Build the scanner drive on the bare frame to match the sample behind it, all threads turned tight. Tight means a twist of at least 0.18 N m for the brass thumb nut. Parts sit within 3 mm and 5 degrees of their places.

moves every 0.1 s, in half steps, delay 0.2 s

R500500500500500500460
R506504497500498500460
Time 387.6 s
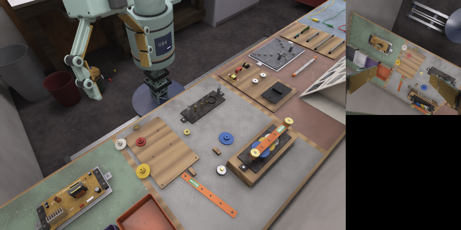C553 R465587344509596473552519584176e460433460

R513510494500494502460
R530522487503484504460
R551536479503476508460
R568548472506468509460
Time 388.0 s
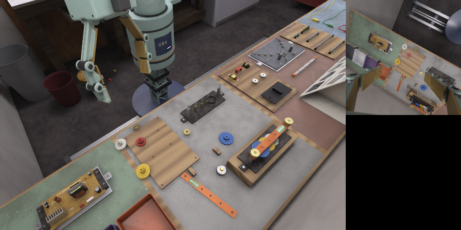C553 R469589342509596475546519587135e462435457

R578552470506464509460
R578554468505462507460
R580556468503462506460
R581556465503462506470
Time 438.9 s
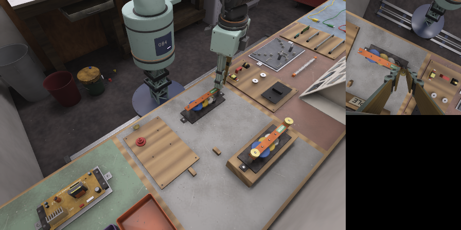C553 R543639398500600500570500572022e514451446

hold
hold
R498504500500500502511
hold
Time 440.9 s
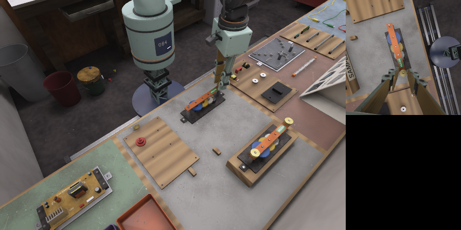C553 R543639398500600500452500588034e514451446

R500500500500420500500
R500500500500420500500
R500500500500420500500
R500500500500420500500
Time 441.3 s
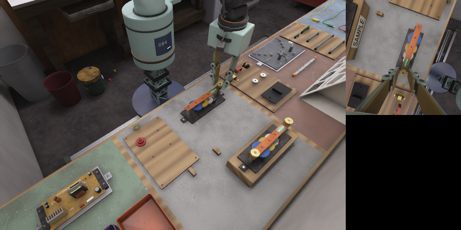C553 R543639398500600500410500543034e514451446

R500500500500420500500
R500500500500422500500
R500500498500420500500
R500500498500420500500
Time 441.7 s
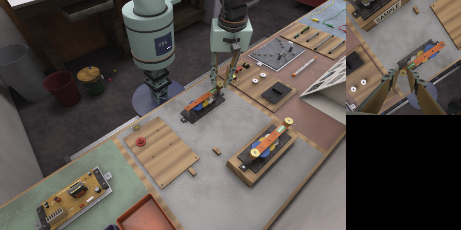C553 R543639398500600500400500491034e514451446

R500500500500420502500
R500500502500420502500
R502500502500420500500
R500500500500420500500
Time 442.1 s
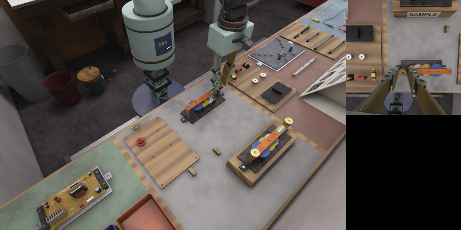C553 R543639398500600500430500429034e514451446

R500500500500420500500
R500500500500420500500
R500500500500420500500
R500500500500420500500
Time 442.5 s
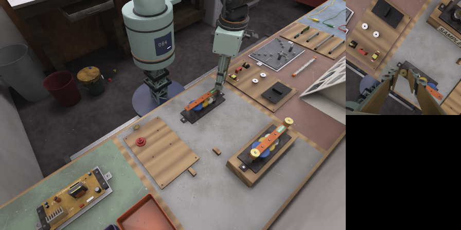C553 R543639398500600500476500403034e514451446

R500500500500420500500
R500500500500422500500
R500500500500422500500
R500500500500420500500
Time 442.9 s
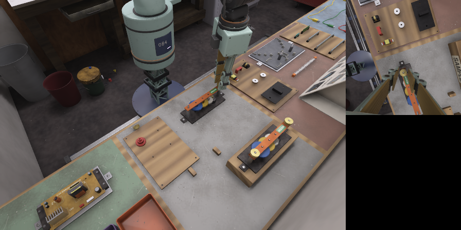C553 R543639398500600500537500407034e514451446

R500498500500420500500
R500498500500420500500
R500500500500420500500
R500502500500420500500
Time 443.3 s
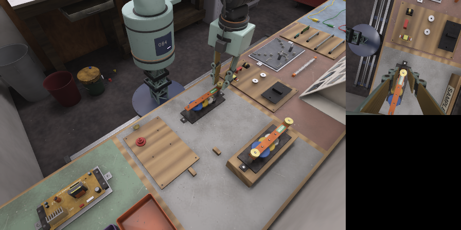C553 R543639398500600500588500452034e514451446

R500500500500420500500
R500500500500420500500
R500500500500426500500
R500500500500454500500
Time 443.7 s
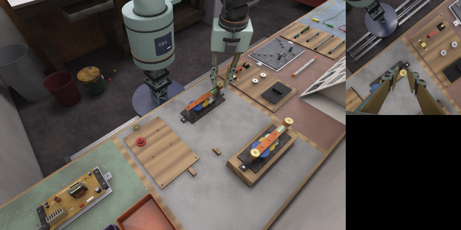C553 R543639398500600500600500505034e514451446

hold
hold
hold
R500500500500500500481
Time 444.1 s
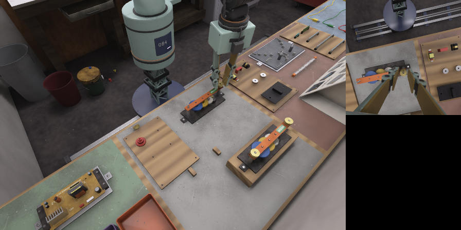C553 R543639398500600500595500532034e514451446

hold
hold
hold
hold
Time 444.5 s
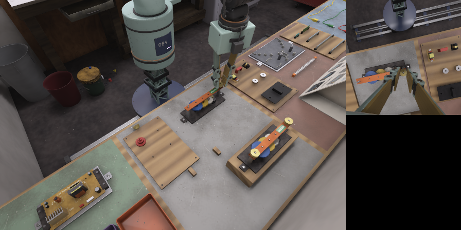C553 R543639398500600500595500532024e514451446

hold
R500500500500518500500
R500500500500552500500
R500500500500574500500
R500500500500580500500
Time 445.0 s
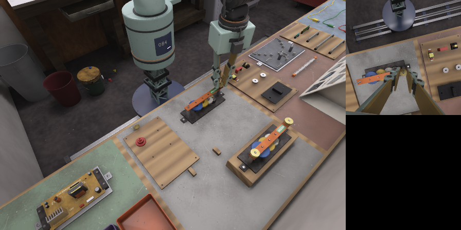C553 R543639398500600500599500514024e514451446

R500500500500580500500
R500500500500580500500
R500500500500580500500
R500500500500580500500
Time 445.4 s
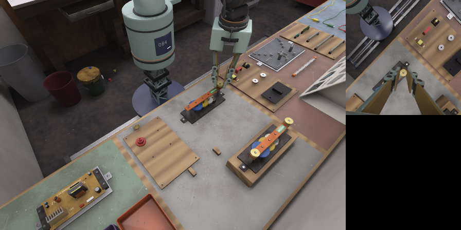C553 R543639398500600500592500461024e514451446

R500500500500580500500
R500500500500580500500
R500500500500580500500
R500500500500580500500
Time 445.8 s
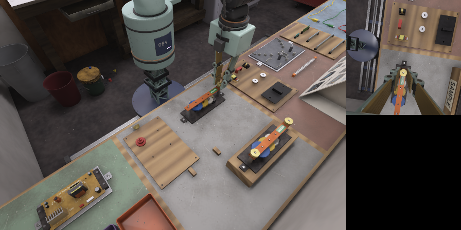C553 R543639398500600500553500415024e514451446

R500500500500580500500
R500500500500580500500
R500500500500580500500
R500500500500580500500
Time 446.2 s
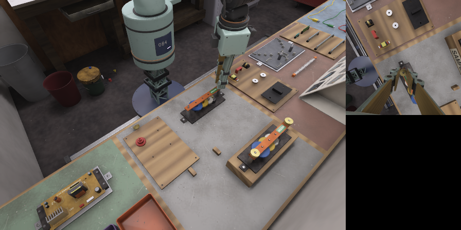C553 R543639398500600500486500401024e514451446

R500500498500580500500
R500500498500580500500
R500500498500580500500
R500500500498580500500
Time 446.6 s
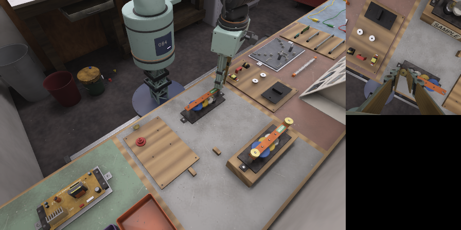C553 R543639398500600500431500428024e514451446

R500500498498580500500
R500500498500580500500
R500500498502580500500
R500500498500580500500
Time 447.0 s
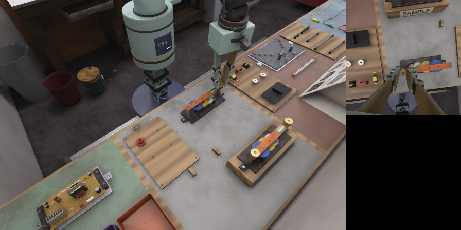C553 R543639398500600500404500473024e514451446

R500500498498580500500
R500500498498580500500
R500500498500580500500
R500500498500580500500
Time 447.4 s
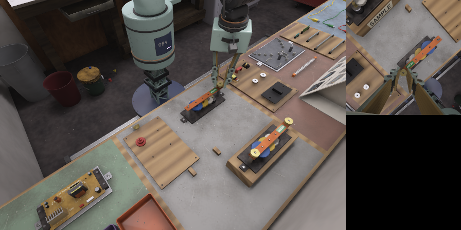C553 R543639398500600500406500534024e514451446

R500500498500580500500
R500500498498580500500
R500500498500580500500
R500500498500580500500
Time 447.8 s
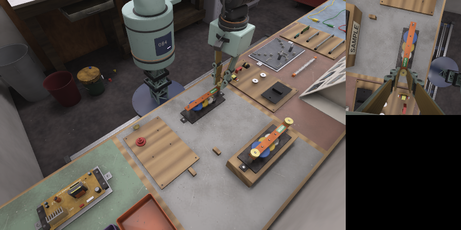C553 R543639398500600500450500587024e514451446

R500500498500580500500
R500500500498580500500
R500500498500580500500
R500500498500580500500
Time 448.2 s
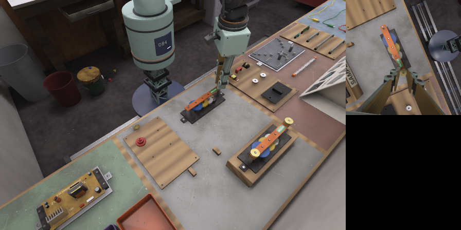C553 R543639398500600500502500600024e514451446

R500500498500580500500
R500500500498580500500
R500500500500562500500
R500500500500530500500
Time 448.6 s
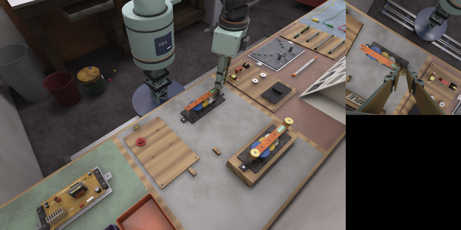C553 R543639398500600500559500581024e514451446

hold
hold
R500500500500498500510
hold
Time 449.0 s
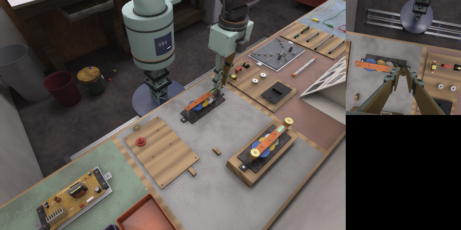C553 R543639398500600500575500566024e514451446

hold
hold
R500500500500494500500
R500500500500466500500
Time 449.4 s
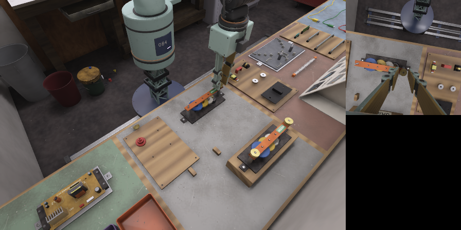C553 R543639398500600500574500567034e514451446

R500500500500436500500
R500500500500422500500
R500500500500420500500
R500500500500420500500
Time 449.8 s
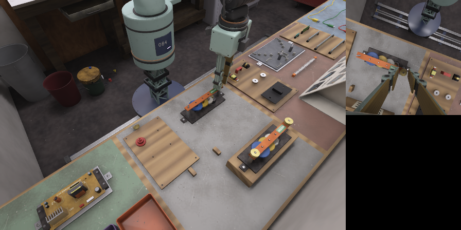C553 R543639398500600500548500587034e514451446

R500500500500420500500
R500500500500420500500
R500500500500420500500
R500500500500420500500
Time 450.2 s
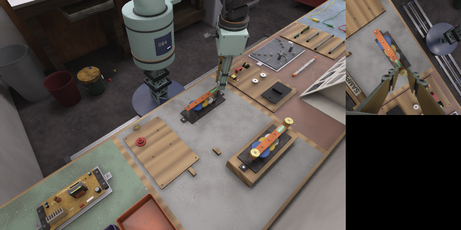C553 R543639398500600500481500598034e514451446

R500500500500420500500
R500500500500420500500
R500500500500420500500
R500500500500420500500
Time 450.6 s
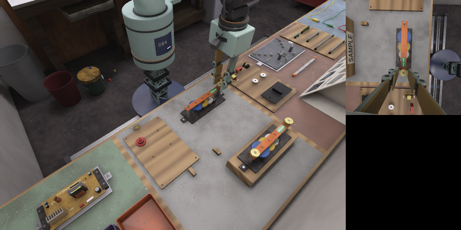C553 R543639398500600500433500574034e514451446

R498500500500420500500
R498500500500420500500
R500500500500420500500
R502500500500420500500
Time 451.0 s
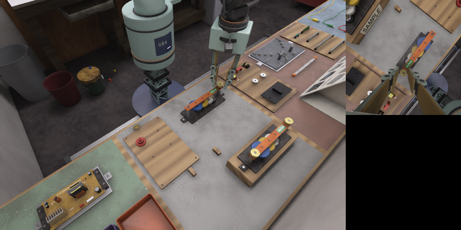C553 R543639398500600500402500522034e514451446

R500500500500420500500
R500500500500420500500
R500500500500420500500
R500500500500420500500
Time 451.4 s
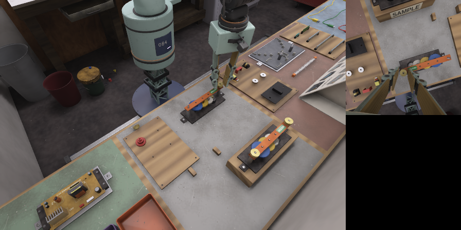C553 R543639398500600500408500461034e514451446

R500500500500420500500
R500500500500420500500
R500500500500420500500
R500500500500420500500
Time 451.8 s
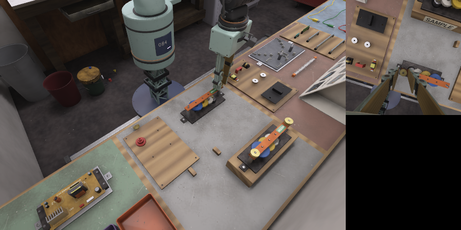C553 R543639398500600500448500415034e514451446

R500500500500422500500
R500500500500422500500
R500500500500420500500
R500500500500420500500
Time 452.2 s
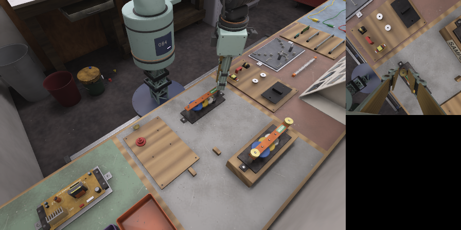C553 R543639398500600500514500401034e514451446

R500500500500420500500
R500500500500420500500
R500500500500420500500
R500500500500420500500
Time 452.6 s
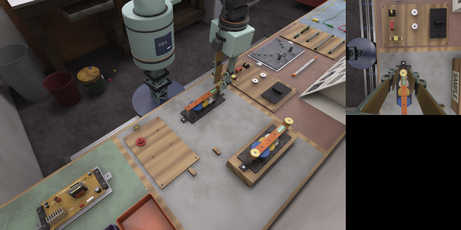C553 R543639398500600500563500423034e514451446

R500500500500420500500
R500500500500420498500
R500500500500420498500
R498500500500420500500
